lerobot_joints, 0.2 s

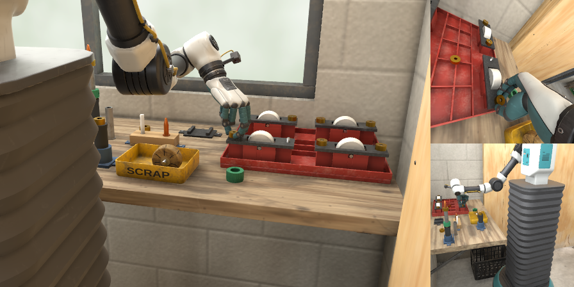R joints 32 3 58 -28 -112 122, 455 -356 81, 0 0 -100, -64 -76 1, 18, tips 14 29 124, 23 63 125, 5 62 125, -10 43 56, -22 42 51. Torso joints 447. Base. Camera -547 -434 406, 93 12 -34, 13 -99 1
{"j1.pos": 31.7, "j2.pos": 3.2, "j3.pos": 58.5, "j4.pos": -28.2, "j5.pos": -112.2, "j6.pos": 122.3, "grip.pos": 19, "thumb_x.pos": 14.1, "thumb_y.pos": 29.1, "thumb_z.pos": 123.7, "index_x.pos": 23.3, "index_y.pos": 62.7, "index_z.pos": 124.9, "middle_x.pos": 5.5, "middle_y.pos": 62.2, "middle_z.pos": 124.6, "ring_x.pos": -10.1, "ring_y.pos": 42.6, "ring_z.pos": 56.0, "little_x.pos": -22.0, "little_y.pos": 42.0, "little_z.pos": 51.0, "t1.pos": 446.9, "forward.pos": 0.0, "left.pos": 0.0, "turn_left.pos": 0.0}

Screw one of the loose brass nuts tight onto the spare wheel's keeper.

{"j1.pos": 31.3, "j2.pos": 3.2, "j3.pos": 59.5, "j4.pos": -28.9, "j5.pos": -111.7, "j6.pos": 120.1, "grip.pos": 3, "thumb_x.pos": 15.5, "thumb_y.pos": 33.6, "thumb_z.pos": 122.7, "index_x.pos": 23.3, "index_y.pos": 60.8, "index_z.pos": 124.4, "middle_x.pos": 5.5, "middle_y.pos": 60.2, "middle_z.pos": 124.2, "ring_x.pos": -10.2, "ring_y.pos": 42.8, "ring_z.pos": 55.8, "little_x.pos": -21.5, "little_y.pos": 41.6, "little_z.pos": 51.3, "t1.pos": 446.9, "forward.pos": -0.1, "left.pos": 0.0, "turn_left.pos": 0.0}
